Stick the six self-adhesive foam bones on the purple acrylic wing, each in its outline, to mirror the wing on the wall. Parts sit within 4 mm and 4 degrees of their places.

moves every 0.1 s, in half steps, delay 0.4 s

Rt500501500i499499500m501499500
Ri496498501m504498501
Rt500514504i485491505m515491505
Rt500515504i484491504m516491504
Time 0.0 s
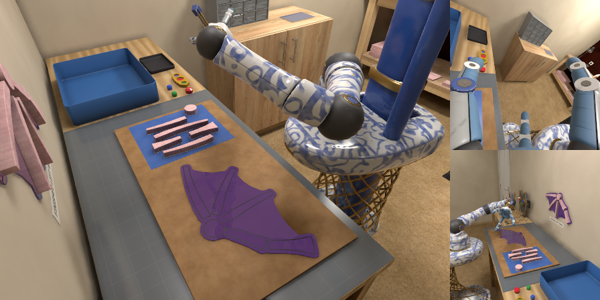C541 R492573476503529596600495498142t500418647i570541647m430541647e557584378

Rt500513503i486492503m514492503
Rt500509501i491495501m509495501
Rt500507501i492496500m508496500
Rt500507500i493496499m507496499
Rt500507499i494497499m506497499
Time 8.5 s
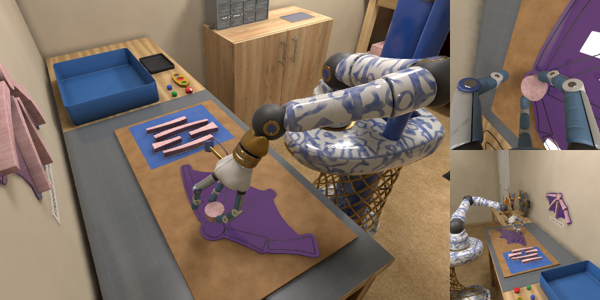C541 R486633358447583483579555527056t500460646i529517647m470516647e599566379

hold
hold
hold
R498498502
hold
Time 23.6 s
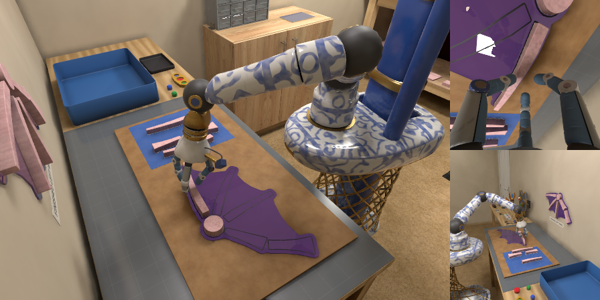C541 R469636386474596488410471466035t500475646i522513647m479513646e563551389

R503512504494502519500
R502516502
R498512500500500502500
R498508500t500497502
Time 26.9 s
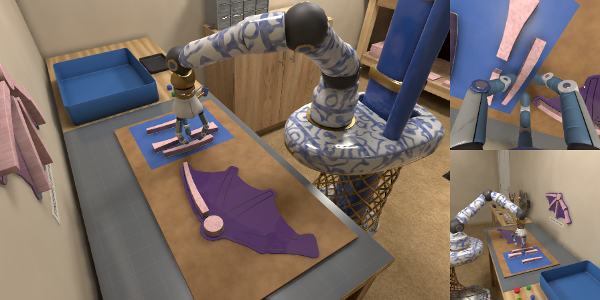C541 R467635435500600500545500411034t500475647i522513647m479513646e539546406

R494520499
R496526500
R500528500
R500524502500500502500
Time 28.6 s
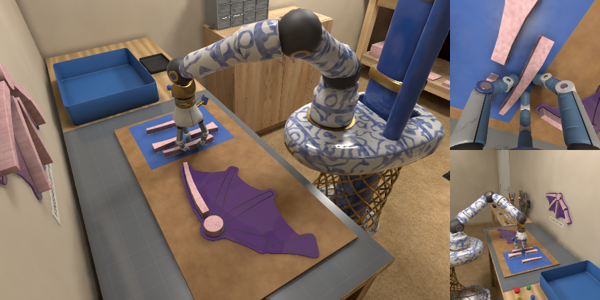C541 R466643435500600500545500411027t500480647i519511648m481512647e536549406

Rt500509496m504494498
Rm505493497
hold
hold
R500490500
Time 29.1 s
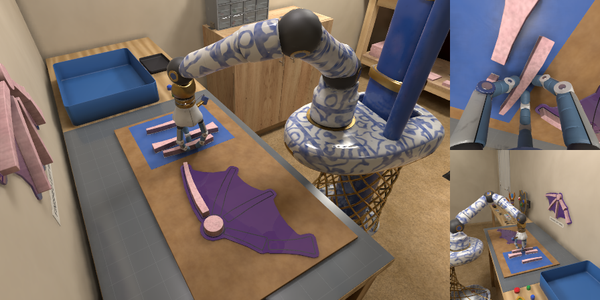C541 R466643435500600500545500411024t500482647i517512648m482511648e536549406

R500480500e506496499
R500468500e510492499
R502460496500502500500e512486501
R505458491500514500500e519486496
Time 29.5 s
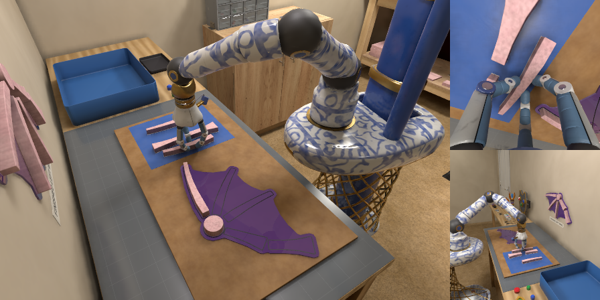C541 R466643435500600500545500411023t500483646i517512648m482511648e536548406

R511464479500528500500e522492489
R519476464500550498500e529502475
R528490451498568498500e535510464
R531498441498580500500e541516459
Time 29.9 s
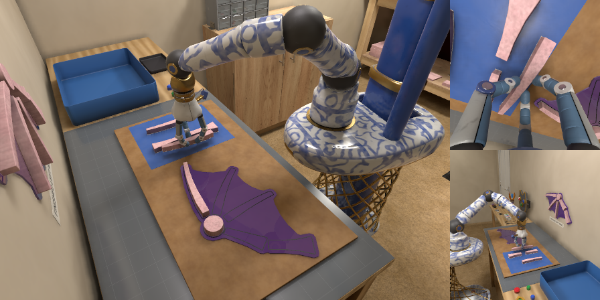C541 R467635434499600500544500410023t500483646i517512648m482511648e539546406

R534500440500586500500e544520457
R534500438500590498500e546524457
R536500438498590500500e545524459
R534500438498590500500e547526460
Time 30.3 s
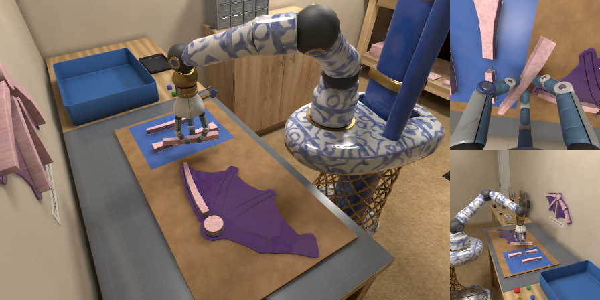C541 R471631426500600500504500400023t500483646i517512648m482511648e547547399

R534500438498590500500e547528464
R534500438498588500500e548528468
R536500440498588500500e548530470
R536502440498588500500e546532471
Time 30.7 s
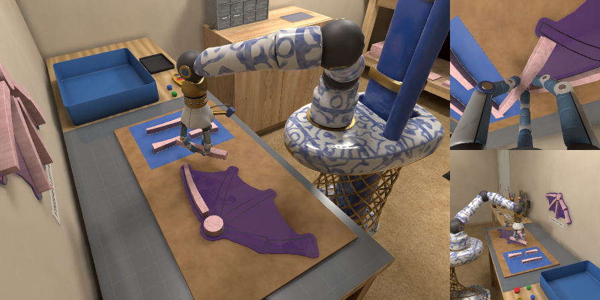C541 R478631412499600499442499419023t500483646i517512648m482511648e557553390

R534506440500586500500e544536473
R529512447500576500500e537532478
R523518459500562500500e528528483
R513518473498540500500e515520490
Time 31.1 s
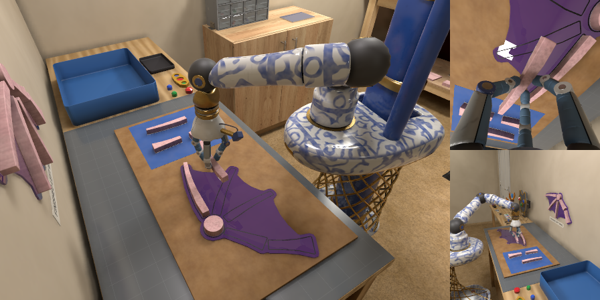C541 R486631399498600500404498471023t500483646i517512648m482511648e568559383

R508514487498520500500
hold
R500502500500502500500
hold
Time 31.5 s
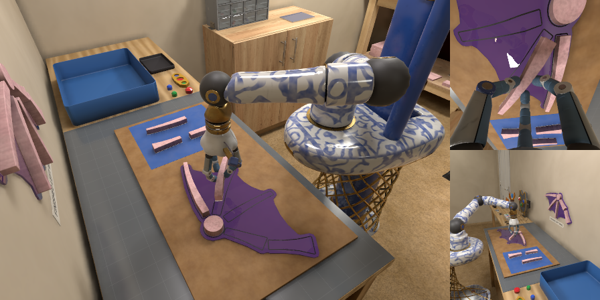C541 R492634389498600501402498522023t500483646i517512648m482511648e574566379

R500500500
R500500500
R498508498502498502500
R496518498501498506500
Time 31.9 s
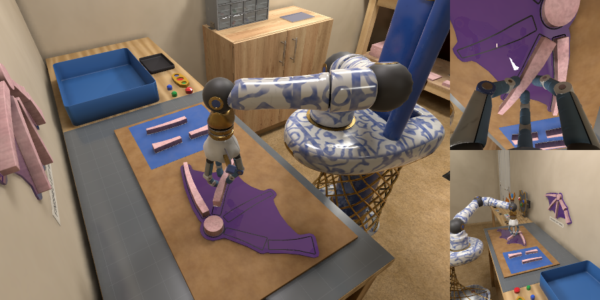C541 R492636388498600501404498528023t500483646i517512648m482511648e575566379

R496526498
R498526500
R500522502
R502516502
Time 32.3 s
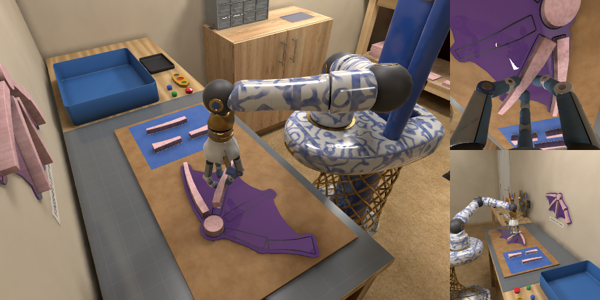C541 R492638387496600501404496527023t500483646i517512648m482511648e575567378

R500508500
hold
hold
Rt500501500i499498499m501499499
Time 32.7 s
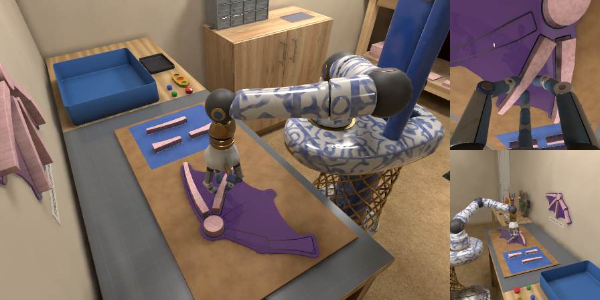C541 R492642387495600501404495527023t500483646i517512648m482511648e575569377

Rt500501500i501500500m500500501
Rt500499500i501501500m499500500
Rt500499499i502501500m498500500
Rt500498499i503501500m498501499
R500498500t500497500i503501500m497501500
R500488500499498506500t500494500i504501499m495502499
R502476500500498512500t500496500i503500499m497501499e529500498
R502472502500500520500i502499499
R500474502499500526500
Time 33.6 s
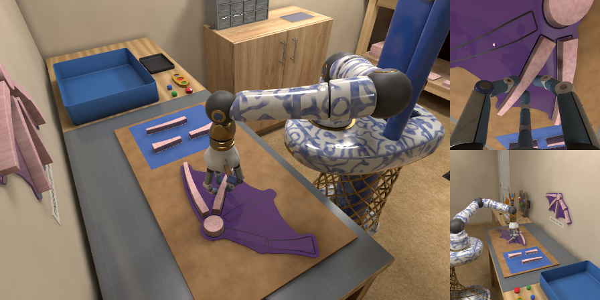C541 R491643387495600501404495527028t500480646i519513648m481512648e575569377

R494480503498500530500i500499500m501500500
R489488505500500530500
R487494504500500530500e547526496
R489498505498500530500e547530496
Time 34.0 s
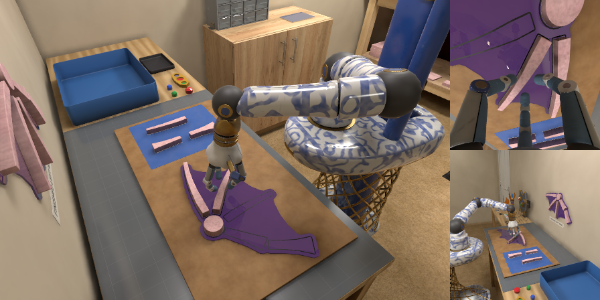C541 R491638387484599501405485526035t500475646i522513647m478513647e584569377

R494504503498500530500
R500510504501500528500
R502514502500500518500
R502514500
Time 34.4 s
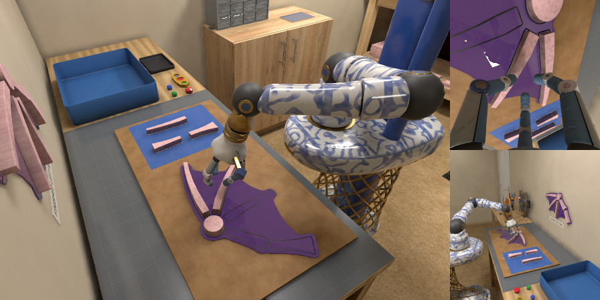C541 R488636388463593500410464526034t500475646i522513647m479513647e594573376

R500512500500500502500t500499501
Rt500497502
Rt500495503
Rt500494503
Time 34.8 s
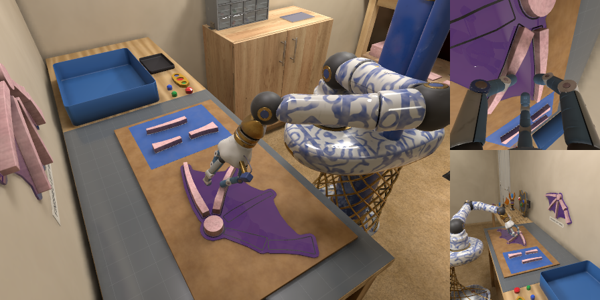C541 R488637388448586499417450526033t500477645i522513647m479513647e601578376

R496506501t500492503m499500500
R496498501t500491503
R496486501t500490503
R496470503496500498500t500491503
R493456509488498497500t500495501e483462506
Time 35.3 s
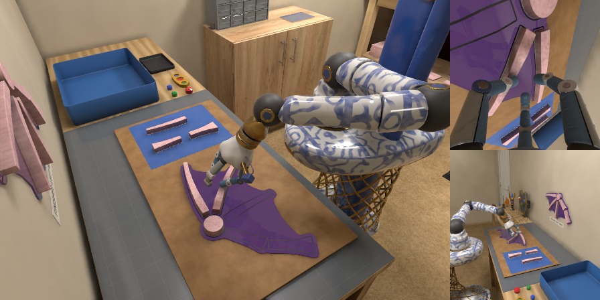C541 R488638388448585499418450526031t500479645i522513647m479513647e601578376

R476454527475498493500t500503499e450438510
R456458549467498492500e413420517
R432470576470502496500t500504499e387430520
R418484595480508500500t500502499e372456522
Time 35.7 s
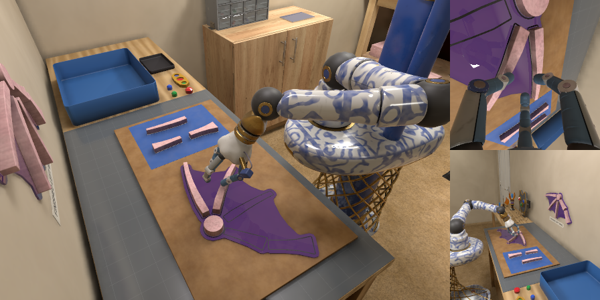C541 R487632389449586496417452528039t500469648i522513647m478513647e599573377

R408494603490514503500e374484521
R404502605500518504500e382504522
R404512605501518504500e384514528
R408522603500516502500e380518537
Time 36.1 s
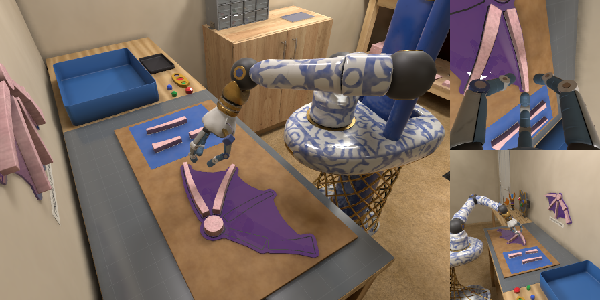C541 R474625404452585479416462538036t500473647i522513647m478513647e577559381

R420530593491512495500e380512554
R434536574483506490500e387510565
R458532549483502490500
R479524526485500492500
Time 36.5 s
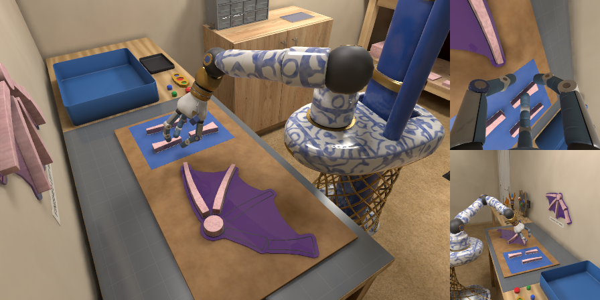C541 R454628426448584484422461549035t500474646i522513647m478513647e551561388

R493512507
R498504502
hold
hold
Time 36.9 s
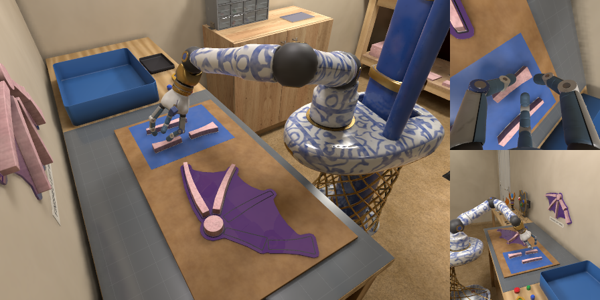C541 R444634437454585475421473554035t500474646i522513647m478513647e532562400

R502510502
R504522502
R502528502
R502530502
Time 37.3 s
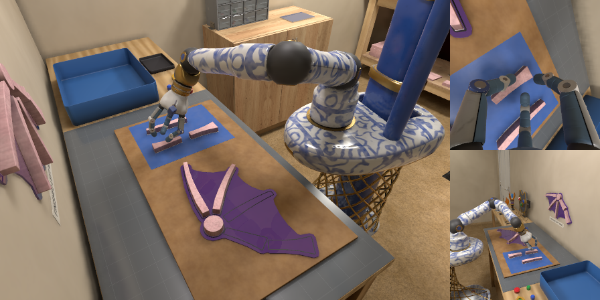C541 R444635438454585474421473555035t500474646i522513647m478513647e532562400

R502524500
R500516500
R500508500
hold
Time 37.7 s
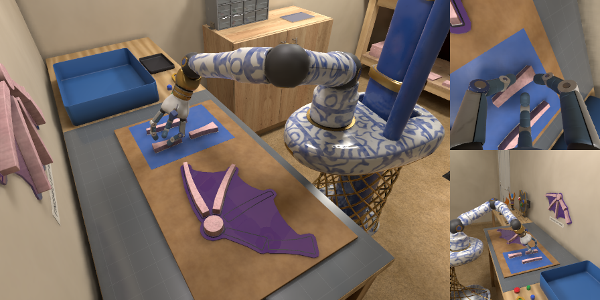C541 R444640438454585474421473555035t500474646i522513647m478513647e530564400

hold
hold
Rt500504501m503498501
hold
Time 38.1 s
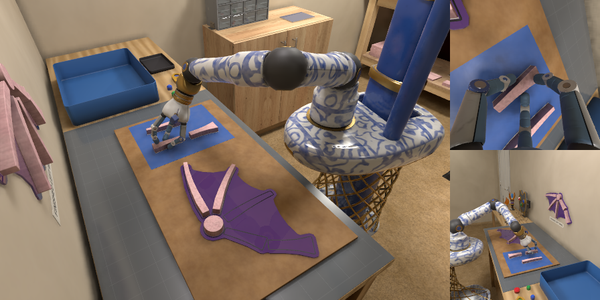C541 R444642438454585474421473555035t500474646i522513647m478513647e530565400

Rt500505501
Rt500506499m505497499
Rt500505499m505497499
Rt500506499
Rt500506499m505497499
Rt500506498m506495498
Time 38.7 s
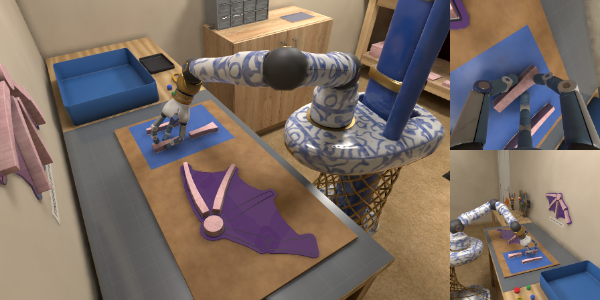C541 R444642438454585474421473555030t500479648i522513647m481511648e530565400

Rt500506498m506494497
Rt500505497m505492497
Rm504491497
Rt500504497
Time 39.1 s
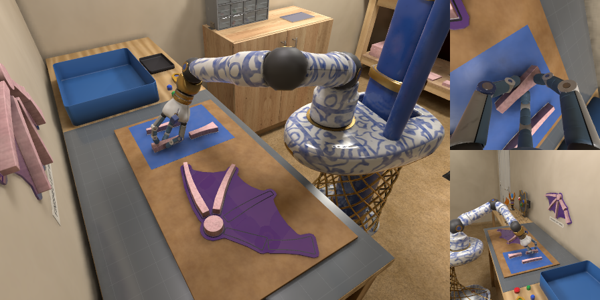C541 R444642438454585474421473555026t500483647i522513647m483511648e530565400

R500498500
R500490500
R500480500e504496499
R502468500e506490499
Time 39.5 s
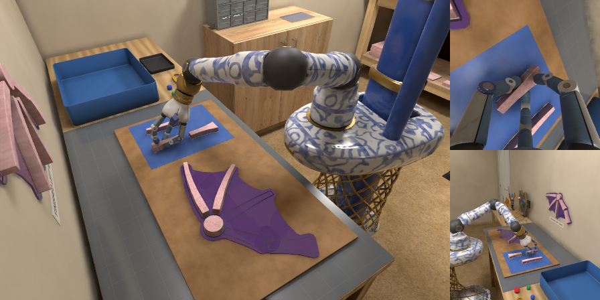C541 R444642438454585474421473555025t500483647i522513647m483510648e530565400

R504460497500496500500e510482501
R512458481498486500500e514474502
R527464463500472500500e520472499
R546476435500452500500e527474493
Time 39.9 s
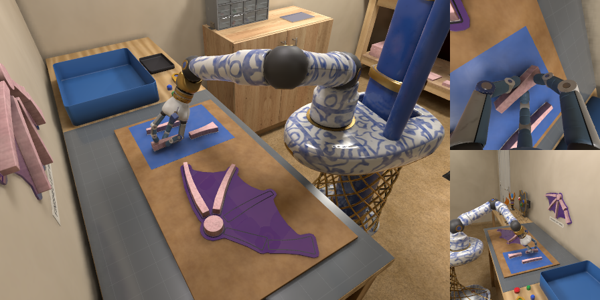C541 R444639438454585474421473555026t500482646i522513647m483509648e531564400

R565488411500434500500e530478490
R575496397500422500500e532480486
R580500389500418498500e532484486
R583500385500414498500e532490484
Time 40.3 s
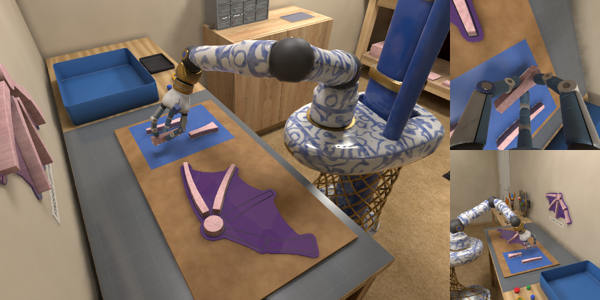C541 R449631432458585468413473542026t500482646i522513647m483509648e535559399

R583498383498414498500e532496482
R583500381498414498500e533500480
R583500381498414500500e533504478
R585500382500412500500e533508476
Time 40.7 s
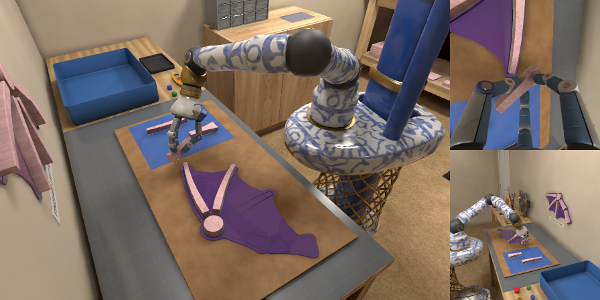C541 R465631409482585451404473489026t500482646i522512647m483509648e543555396

R585502382500412498500e531514476
R584504379500414498500e527522475
R581506383498418498500e520518482
R571512400498430500500e511510491
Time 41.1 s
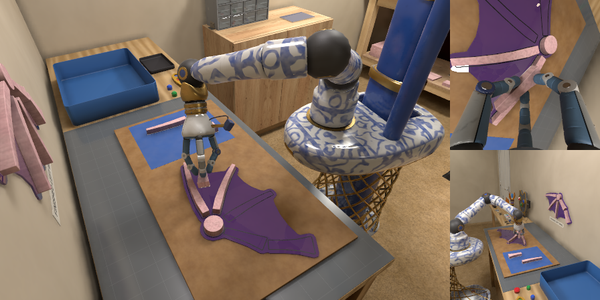C541 R484630384514585450429473435026t500482646i522512647m483509648e551556391

R556516420498444500500e505516491
R537516448498464500500e501520488
R519514474498482500500
R507506491498494500500
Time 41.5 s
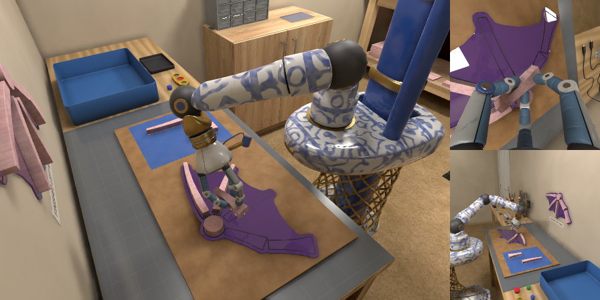C541 R502632360541585468481474405026t500482646i522513647m483509648e556559387

hold
hold
R500500502500500500500
R498502500498500502500
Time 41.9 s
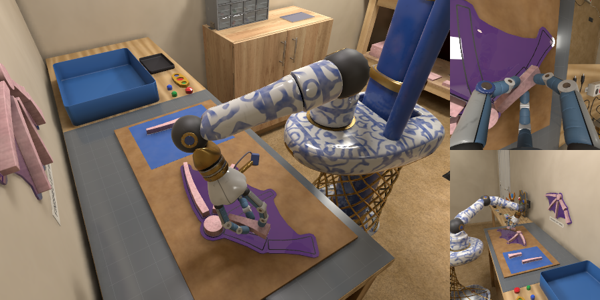C541 R509635350548585478504474404026t500482646i522513647m483509648e556562385

R492510499491502509500
R486518498484504516500
R490524499488504513500
R496526500
R498524500
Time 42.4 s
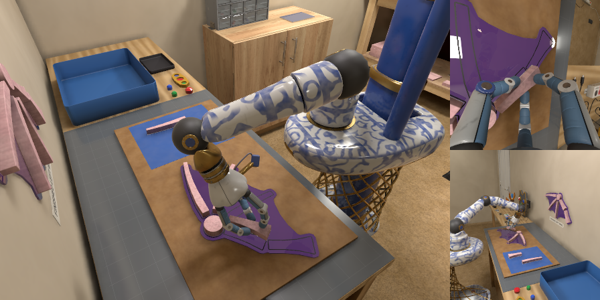C541 R509635350547585477504472404026t500482646i522513647m483509648e557562385

R498518502
R500512502
R500506500
hold
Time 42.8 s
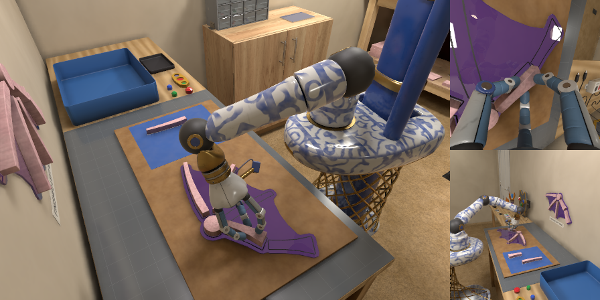C541 R507641350540587471504466406026t500482646i522513647m483509648e558562384

R500502500
hold
hold
Rt500500501m501499499
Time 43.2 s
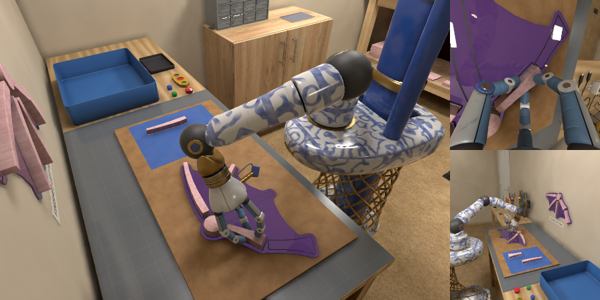C541 R507643350540587471504466406027t500481646i522513647m482510648e557563384

Rt500499500m500499500
Ri501501500m499500500
Rt500499499i502501500m498500500
Rt500498500i503502500m498501500
R500498500t500497500i503502500m497501500
R502482500495500505500t500496500m497502500e516490500
R502464500493502511500t500496500i501500500
R504464500490506519500t500497500i498499500m497502499
R500472498487508525500i497498500m498501499
R499482492484508528500t500499500m499500499
R498488488484508528500e556476501
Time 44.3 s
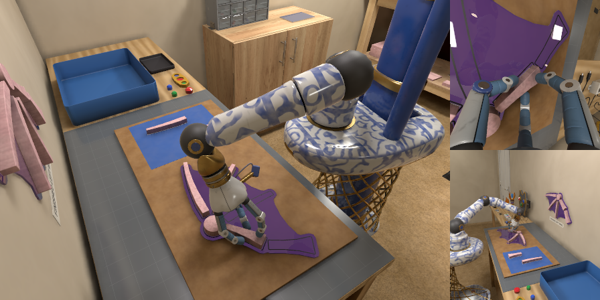C541 R507641350538587469505464407035t500477646i525515647m479512648e561560384

R498496486484508528500
R500502488484508528500
R501506492484508528500
R502510498485508526500
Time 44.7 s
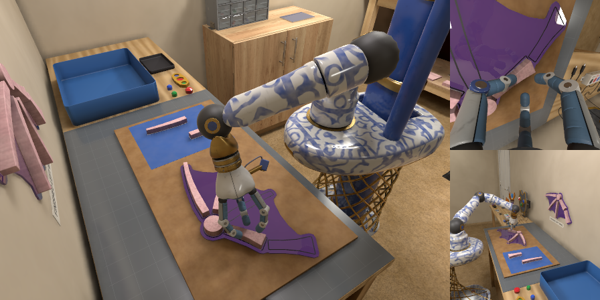C541 R506635348520589458507456411036t500475646i523513647m477513647e572553386

R502514502490506517500
R500516502497502508500
R500512500t500498501
R500510498t500495502
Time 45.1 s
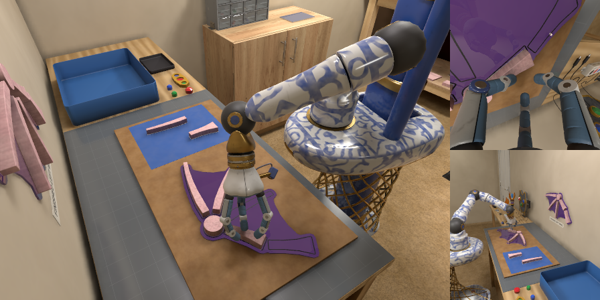C541 R506636345499585447512447416035t500475646i522513647m477513647e582549386

Rt500493503
R500506496t500492504
R500504496t500493503i499499499m501500499
R500496496i499500500m501500500
